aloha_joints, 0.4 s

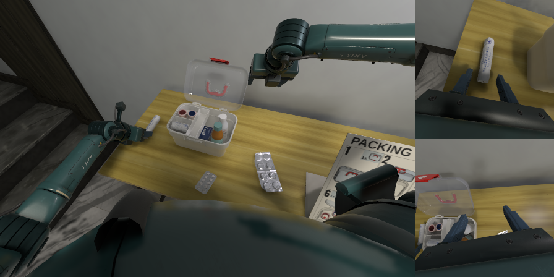R joints 105 67 -110 115 -122 75 81, 508 -355 1017, 51 -26 -82, -45 -89 1, 80. L joints 42 12 -45 59 -136 45 -12, 643 66 791, 53 -40 -75, -60 -80 1, 54. Torso joints 426. Base. Head -19 51. Camera 101 -25 1348, 59 -21 -78, -33 -94 0
[0.735, 0.218, -0.789, 1.023, -2.368, 0.781, -0.207, 0.49, 1.824, 1.165, -1.912, 2.014, -2.134, 1.306, 1.419, 0.72, 0.426, 0.000, 0.000, 0.000, -0.334, 0.893]

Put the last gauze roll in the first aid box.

[0.768, 0.136, -0.799, 0.844, -2.367, 0.684, -0.250, 0.49, 1.824, 1.165, -1.912, 2.015, -2.134, 1.306, 1.419, 0.72, 0.426, 0.000, 0.000, 0.000, -0.333, 0.893]
